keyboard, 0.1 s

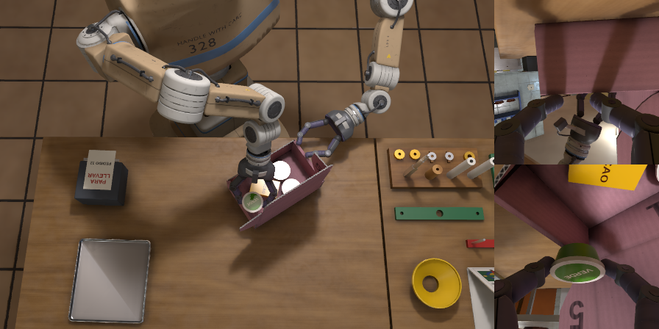R 18 1194 281, -8 85 -52, 99 1 -15, 45, tips 0 -30 146, 0 31 146. L 168 1220 442, -83 20 -51, 52 -1 -85, 27, tips 0 22 145, 0 -22 146. Base. Camera 2103, 0 95 31, 100 0 0

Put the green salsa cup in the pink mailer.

R> d10 f11 w3 x15 L> x1
